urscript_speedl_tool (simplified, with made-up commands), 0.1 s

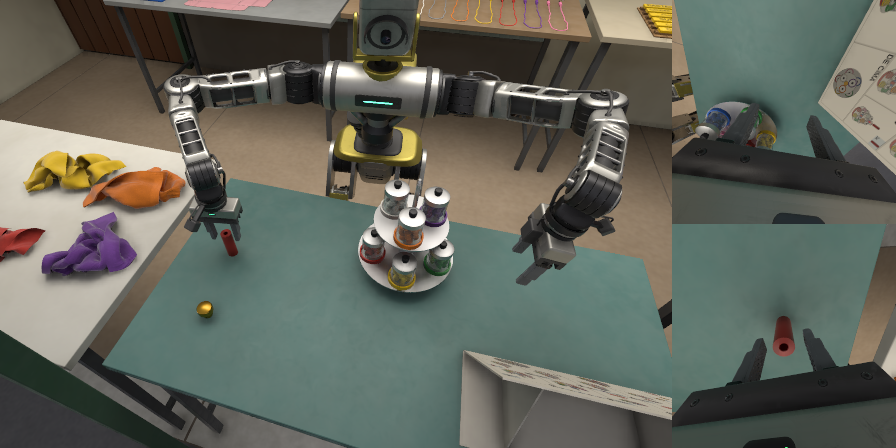R -299 752 610, -1 100 1, -99 -1 10, 52. L 365 630 429, -17 99 4, -21 1 -98, 68. Base. Camera 832, -1 76 65, 100 2 0

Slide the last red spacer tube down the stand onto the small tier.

right: speedl(in_tool([-0.001, 0.000, 0.020, 0.00, 0.00, 0.00]), a=5)
right: rq_move(134)
left: speedl(in_tool([0.000, 0.000, 0.000, 0.00, 0.00, 0.00]), a=5)
left: rq_move(97)
set_base([0.000, 0.000, 0.00])
